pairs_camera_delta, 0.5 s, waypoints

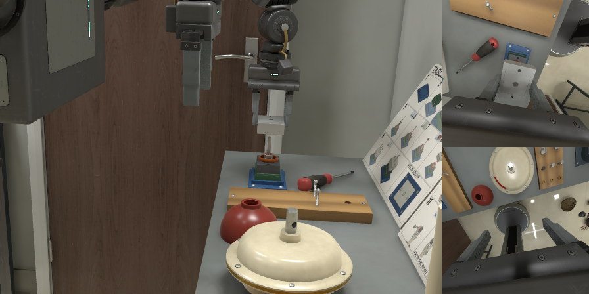R -32 -83 801, -4 96 29, -11 28 -95, 110. L 111 -60 1263, -4 96 29, -100 -6 5, 57. Base. Camera 444, 4 -96 -29

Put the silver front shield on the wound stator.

R: position x=+0 y=+0 z=+0 | L: position x=-1 y=+7 z=+0 rotation rx=+0.0 ry=+0.3 rz=+0.0 grip=-10 | base forward=+0 left=+0 turn_left=+0.0
